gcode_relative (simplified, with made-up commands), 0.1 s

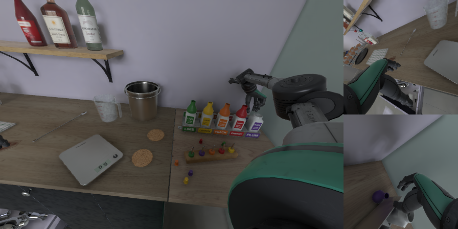R 331 -806 127, -29 5 -96, -25 -97 3, 38, tips 15 21 125, 24 73 125, 6 73 125, -10 40 67, -21 39 60. L 572 207 153, 0 0 -100, -100 0 0, 96, tips 15 12 123, 21 -106 124, 4 -106 125, -13 -107 122, -28 -104 102. Base. Head -36 29. Camera 122 -53 474, 66 -51 -56, -58 -81 6

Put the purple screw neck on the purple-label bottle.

T1 G91 G1 X0.3 Y0.2 Z-8.9 A0.6 B0.7 C1.3 S37.7
